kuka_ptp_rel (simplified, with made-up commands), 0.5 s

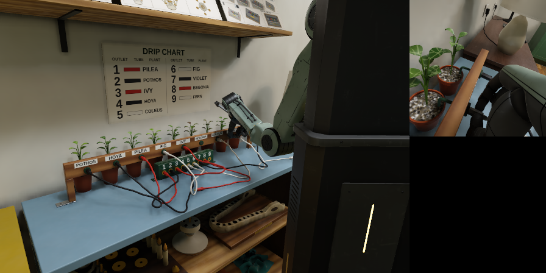R joints -26 20 92 -31 -86 78, 679 202 879, 24 20 -95, 63 -77 -1, 0, tips 24 42 128, 25 67 131, 8 55 75, -13 52 67. Torso joints 655. Base. Camera -624 329 1263, 96 2 -28, 3 -100 1

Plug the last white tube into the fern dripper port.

PTP_REL {A1 -0.12, A2 0.43, A3 -0.76, A4 -0.07, A5 0.17, A6 0.23}
GRIP(2.2)
SET_thumb({thumb_x -3.1, thumb_y -18.8, thumb_z 9.7})
SET_index({index_x -2.5, index_y 17.1, index_z 10.3})
SET_base({forward -0.7, left 0.0, turn_left -0.06})
